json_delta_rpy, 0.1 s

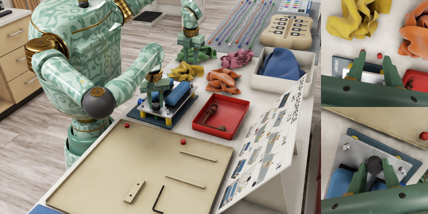R 412 -54 79, 1 0 -100, -82 -57 -1, 30. L 434 258 129, -1 1 -100, 100 -6 -1, 34. Base. Camera 881 -895 737, -39 72 -57, 90 44 -6

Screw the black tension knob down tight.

{"right": {"rotation": {"roll": 0.0, "pitch": 0.0, "yaw": -0.2}, "grip": 0.00}}
